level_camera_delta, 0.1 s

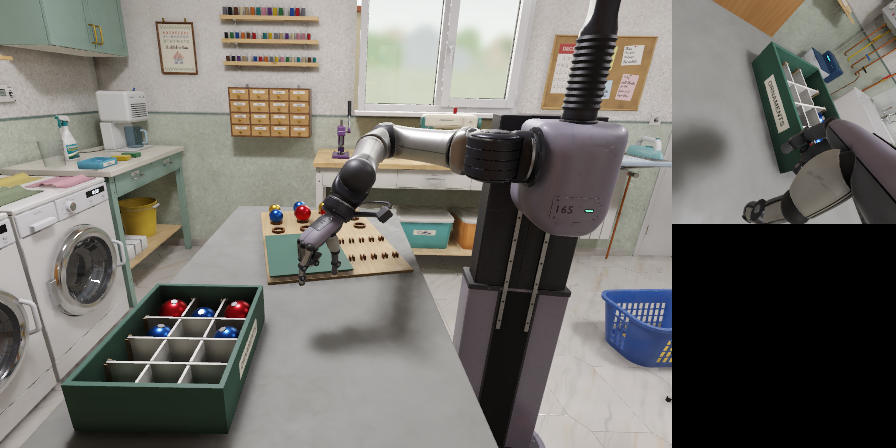R -27 328 627, 0 100 0, -81 0 -59, 41, tips 13 3 105, 12 76 106, 5 36 62, -8 34 55. Base. Camera 1315, 1 34 94, 100 -2 0

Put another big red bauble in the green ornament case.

R499500501500500500500t500500500i500500500m500500500r500500500 B454493500
